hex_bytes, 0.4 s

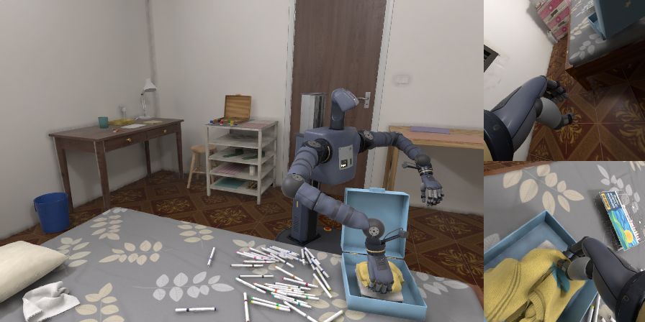R 499 725 903, 11 92 38, 6 37 -93, 0, tips 24 52 120, 22 65 127, 4 49 121, -12 52 122, -28 54 109. L 939 614 1394, -1 100 -9, 2 9 100, 34, tips 15 -23 124, 21 -71 125, 4 -72 125, -13 -72 122, -28 -74 109. Base. Camera 791, 0 28 96, 100 0 0

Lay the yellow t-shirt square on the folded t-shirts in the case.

7F581781D78482091CFFF8078037F58037FE801800800800800800800800800800800800800800800800A73800800800800800800800800800800800800800800800800800800
